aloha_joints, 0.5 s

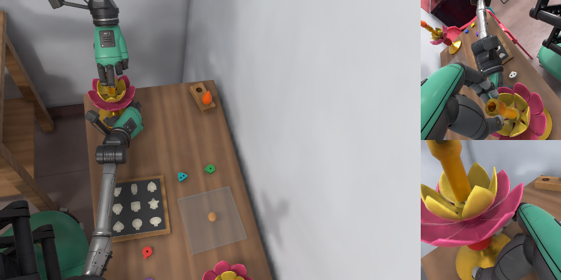R joints 57 4 -72 81 -142 32 -113, 472 272 833, -20 72 -66, 93 36 10, 58, tips 16 9 124, 24 81 125, 7 82 125, -10 41 61, -22 40 55. L joints 130 66 -119 91 138 -83 -81, 467 282 995, 0 0 -100, 18 98 0, 24, tips 15 -27 124, 24 -66 125, 7 -65 124, -10 -43 56, -22 -42 51. Torso joints 212. Base. Camera 412 -317 1741, 28 40 -87, 92 -37 13
[2.267, 1.158, -2.070, 1.596, 2.409, -1.440, -1.412, 0.25, 0.015, -0.027, 0.124, 0.024, -0.066, 0.125, 0.007, -0.065, 0.124, -0.010, -0.043, 0.056, -0.022, -0.042, 0.051, 0.994, 0.066, -1.261, 1.414, -2.487, 0.567, -1.980, 0.60, 0.016, 0.009, 0.124, 0.024, 0.081, 0.125, 0.007, 0.082, 0.125, -0.010, 0.041, 0.061, -0.022, 0.040, 0.055, 0.212, 0.000, 0.000, 0.000]

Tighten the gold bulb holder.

[2.410, 1.477, -2.083, 2.058, 1.763, -1.051, -0.108, 0.35, 0.015, -0.022, 0.125, 0.024, -0.071, 0.125, 0.006, -0.070, 0.125, -0.010, -0.040, 0.064, -0.022, -0.040, 0.055, 0.988, 0.059, -1.264, 1.399, -2.496, 0.563, -1.979, 0.56, 0.015, 0.013, 0.124, 0.024, 0.081, 0.125, 0.006, 0.081, 0.125, -0.010, 0.040, 0.063, -0.021, 0.039, 0.056, 0.212, 0.000, 0.000, 0.000]
